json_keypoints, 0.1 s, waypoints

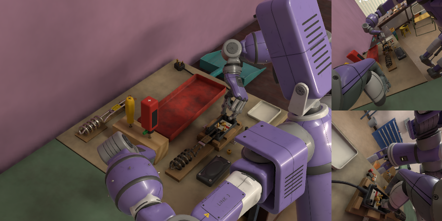R 422 -77 931, 3 51 -86, -100 6 1, 10, tips 15 29 124, 16 65 126, 6 44 74, -10 40 66. L 329 359 982, 0 0 -100, -36 93 0, 0, tips 21 -44 80, 17 -46 124, 6 -44 75, -10 -40 66. Base. Camera -335 856 1926, 58 -50 -64, -64 -77 2
{"right": {"points": [418.6, -139.0, 1033.6, 436.6, -78.1, 930.6, 406.6, -76.3, 930.8], "thumb": [15.0, 29.1, 124.3], "index": [15.5, 64.9, 125.6], "middle": [6.3, 43.6, 74.0], "ring": [-10.1, 40.2, 65.9]}, "left": {"points": [329.3, 358.7, 1101.7, 325.5, 368.4, 981.8, 332.8, 349.8, 981.7], "thumb": [20.9, -43.9, 80.5], "index": [17.4, -46.4, 124.0], "middle": [6.0, -43.7, 74.5], "ring": [-10.1, -40.2, 66.0]}, "base": [0.0, 0.0, 0.000]}

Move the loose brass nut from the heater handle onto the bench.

{"right": {"points": [419.5, -146.7, 1019.2, 437.6, -73.5, 924.7, 407.6, -72.2, 924.7], "thumb": [15.2, 29.5, 124.3], "index": [15.4, 65.1, 125.6], "ring": [-10.1, 40.7, 65.7]}, "left": {"points": [328.4, 360.5, 1101.7, 325.4, 368.7, 981.6, 332.6, 350.1, 981.8], "thumb": [21.0, -44.4, 79.8], "index": [16.8, -47.4, 124.7], "middle": [6.1, -43.5, 75.1], "ring": [-10.2, -40.4, 66.5]}, "base": [-0.7, -0.1, 0.000]}
